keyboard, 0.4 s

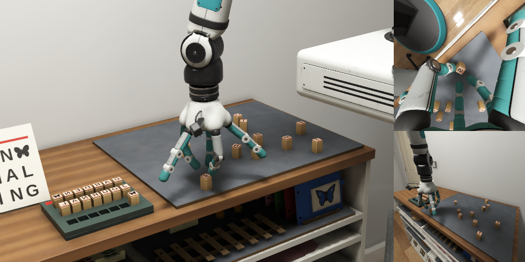R -1 531 1165, 0 100 0, -43 0 90, 33, tips 0 -25 146, 113 -36 129, 14 20 146, -14 20 147, -112 -37 129. Base. Camera 1444, -2 36 93, 100 4 0

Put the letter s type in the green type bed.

> a2 f20 s1 x14 thumb 0 6 0 middle -4 -6 0 ring 4 -5 0
